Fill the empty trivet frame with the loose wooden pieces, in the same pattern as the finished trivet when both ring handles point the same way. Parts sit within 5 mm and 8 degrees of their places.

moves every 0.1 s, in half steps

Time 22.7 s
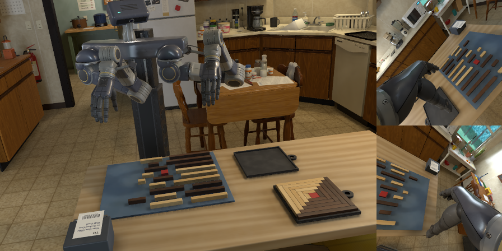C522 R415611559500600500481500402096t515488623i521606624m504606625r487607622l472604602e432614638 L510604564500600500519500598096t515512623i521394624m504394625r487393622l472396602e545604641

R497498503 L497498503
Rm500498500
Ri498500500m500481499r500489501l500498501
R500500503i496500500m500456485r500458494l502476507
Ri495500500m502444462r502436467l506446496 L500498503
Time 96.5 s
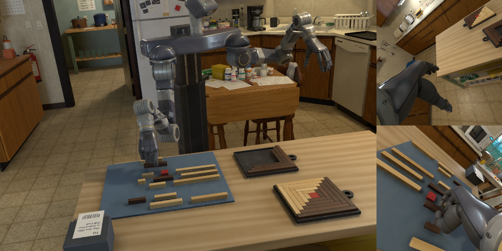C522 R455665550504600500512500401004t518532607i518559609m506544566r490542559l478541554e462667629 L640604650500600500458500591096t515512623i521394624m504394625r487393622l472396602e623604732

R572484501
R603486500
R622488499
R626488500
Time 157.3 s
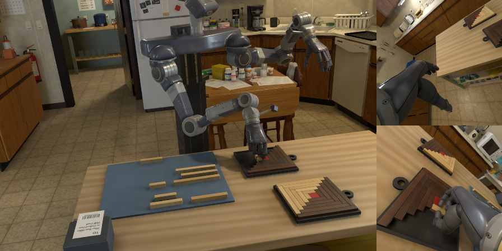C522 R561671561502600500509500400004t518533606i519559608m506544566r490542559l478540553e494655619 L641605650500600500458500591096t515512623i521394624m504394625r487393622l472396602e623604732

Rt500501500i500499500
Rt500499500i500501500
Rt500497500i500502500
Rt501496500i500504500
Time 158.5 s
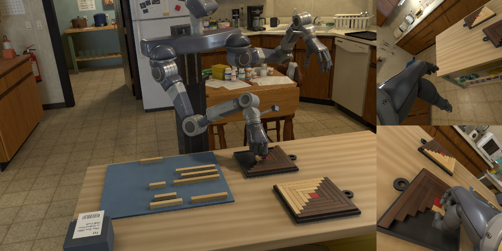C522 R561671560502600500509500400011t517528607i517565608m506544572r490541562l478540557e494654619 L641605650500600500458500591096t515512623i521394624m504394625r487393622l472396602e623604732

Rm500500501r500500502
R497490500m500500501r500500502
R494480500i500499500m500500502l500500501
R475480493r500500502
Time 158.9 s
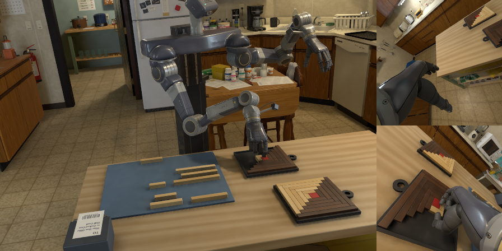C522 R560668560502600500509500400011t517528607i517565608m506543574r490541564l478540558e495654618 L641605650500600500458500591096t515512623i521394624m504394625r487393622l472396602e623604732

R450484484
R422484472r500499502l501499501
R399484462500498500500e449518492
R390486461
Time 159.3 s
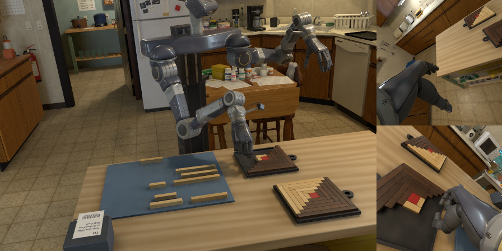C522 R542665553503600500510500400011t517528607i517565608m506544574r490540566l479539559e487657617 L641605650500600500458500591096t515512623i521394624m504394625r487393622l472396602e623604732

R390490461501498499500
R392492461
R392492461500498500500
R391494462
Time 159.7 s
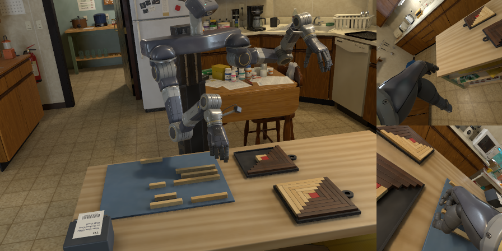C522 R518663543503600500511500401011t517529607i517565608m506544574r490540566l479539559e477660618 L641605650500600500458500591096t515512623i521394624m504394625r487393622l472396602e623604732

R390496461
R391496459500498500500
R391498459
R391498459499500499500
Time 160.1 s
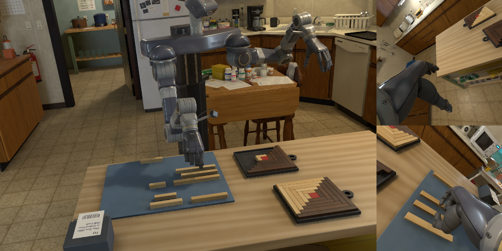C522 R495663534503600501512500401011t517529607i517565608m506544574r490540566l479539559e470661616 L641605650500600500458500591096t515512623i521394624m504394625r487393622l472396602e623604732

R392500461
R391502462500498500500
R391504462
R398506464
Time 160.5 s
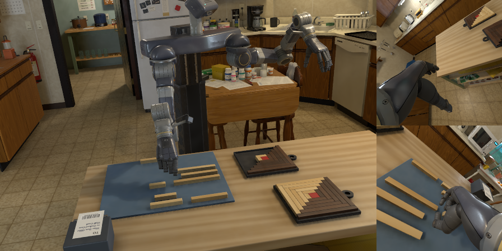C522 R471663525504600501513500401011t517529607i517565608m506544574r490540566l479539559e463659612 L641605650500600500458500591096t515512623i521394624m504394625r487393622l472396602e623604732

R409508467499500499500
R430508475
R450508484
R473504492
